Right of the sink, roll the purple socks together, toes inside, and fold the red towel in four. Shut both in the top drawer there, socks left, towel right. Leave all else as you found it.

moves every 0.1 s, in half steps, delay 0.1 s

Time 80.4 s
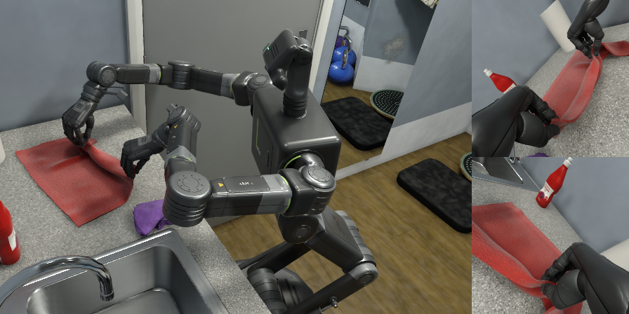C540 R403737537495599491447490416000t515533623i521547625m504547625r487547622l472549609e472713613 L447730504479598496596521519000t515465625i522449626m504451626r487453622l472451609e491684432

R552534467500512500500 L523506483
R544528474500512500500 L518502487
R534522480500510500500t506541479r500501500 L514500492
R517510489500506500500t504530487i498488494m500497496r500508501l498507501 L507498495e503492495
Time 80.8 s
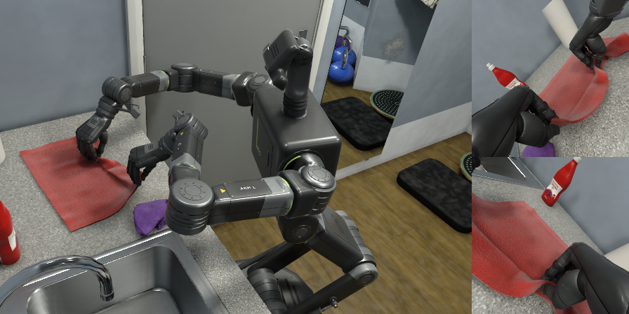C540 R413745531494599492440490421000t515533623i521547625m504547625r487547622l472549609e475716615 L452732500480598496596521519000t515465625i522449626m504451626r487453622l472451609e492685428

Rt501505498i500511501m500511499r499521502l498518502
Rt500485502i500525502m500528500r498530501l500525501
R503498499t500479502i497530500m501526500r500521499l502523499
Rt500477501i498523498m501520499r502510498 L503498499
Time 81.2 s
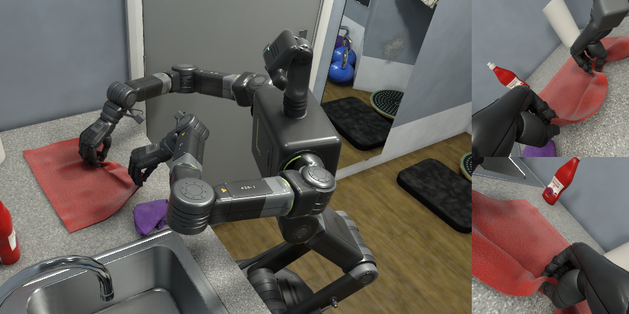C540 R415747530494599492438490423009t515534623i523557626m504559625r486566624l470565611e475717616 L453732500480598496596521519000t515465625i522449626m504451626r487453622l472451609e493684427

Rt500490500i499509499m500507500r502504498l501507498
Rt500499500
hold
Ri500499500
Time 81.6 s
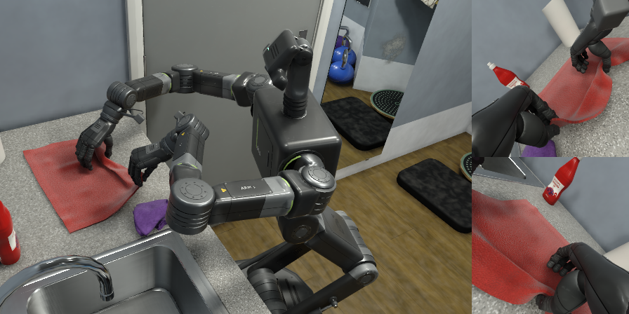C540 R415747530494599492438490422049t515514625i521578625m504578625r488578621l472580609e475717616 L453732500480598496596521519000t515465625i522449626m504451626r487453622l472451609e493684427

R501494498
R501472498
R504448497
R504434497
R504438497
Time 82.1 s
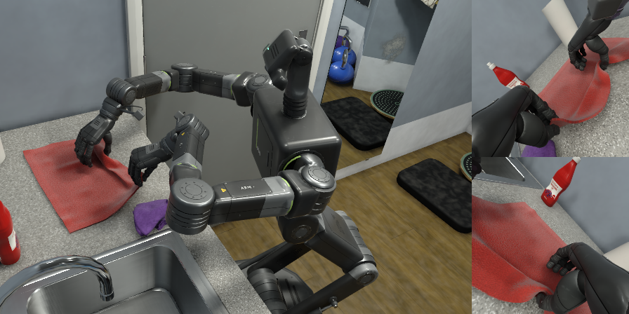C540 R415742530494599492438490422047t515516625i521577625m504578626r488578621l472580609e474716615 L453732500480598496596521519000t515465625i522449626m504451626r487453622l472451609e493684427

R501458498
hold
hold
hold
